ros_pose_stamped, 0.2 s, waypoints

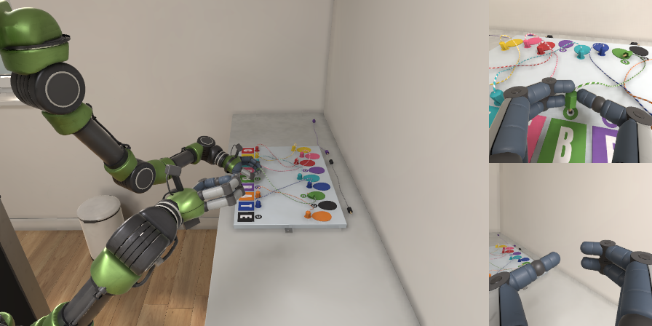R 518 37 1245, 82 55 13, 49 -81 32, 25, tips 0 -22 129, 12 21 130, -12 21 131. L 580 620 917, 93 16 -34, 14 -99 -7, 6, tips 0 15 129, 12 -4 130, -12 -12 131. Base. Camera 557 -569 1629, -3 87 -50, 100 2 -3
right_pose: {position: {x: 0.5180, y: 0.0368, z: 1.2453}, orientation: {x: -0.590, y: -0.293, z: -0.746, w: 0.097}}
right_gripper: {position: 0.0252}
right_thumb: {thumb_x: 0.0000, thumb_y: -0.0217, thumb_z: 0.1293}
right_index: {index_x: 0.0115, index_y: 0.0206, index_z: 0.1305}
right_middle: {middle_x: -0.0115, middle_y: 0.0206, middle_z: 0.1310}
left_pose: {position: {x: 0.5802, y: 0.6203, z: 0.9175}, orientation: {x: -0.819, y: -0.039, z: -0.569, w: 0.070}}
left_gripper: {position: 0.0064}
left_thumb: {thumb_x: 0.0000, thumb_y: 0.0155, thumb_z: 0.1285}
left_index: {index_x: 0.0115, index_y: -0.0036, index_z: 0.1301}
left_middle: {middle_x: -0.0115, middle_y: -0.0125, middle_z: 0.1306}
base: {forward: 0.0000, left: 0.0000, turn_left: 0.000}

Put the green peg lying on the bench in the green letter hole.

right_pose: {position: {x: 0.5179, y: 0.0368, z: 1.2453}, orientation: {x: -0.590, y: -0.294, z: -0.746, w: 0.096}}
right_gripper: {position: 0.0253}
right_thumb: {thumb_x: 0.0000, thumb_y: -0.0221, thumb_z: 0.1289}
right_index: {index_x: 0.0115, index_y: 0.0207, index_z: 0.1304}
right_middle: {middle_x: -0.0115, middle_y: 0.0203, middle_z: 0.1309}
left_gripper: {position: 0.0000}
left_thumb: {thumb_x: 0.0000, thumb_y: 0.0122, thumb_z: 0.1268}
left_index: {index_x: 0.0115, index_y: -0.0013, index_z: 0.1294}
left_middle: {middle_x: -0.0115, middle_y: -0.0097, middle_z: 0.1295}
